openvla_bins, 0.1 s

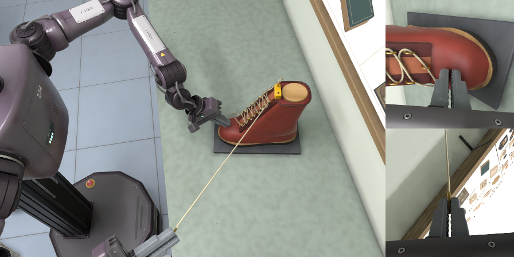R -40 189 602, 82 -54 21, -49 -84 -22, 3. L 113 -19 1185, 76 37 53, -64 35 68, 3. Base. Camera 1103, -8 -51 -86

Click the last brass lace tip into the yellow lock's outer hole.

122 130 124 126 130 128 1 128 128 128 128 128 128 16 128 128 128
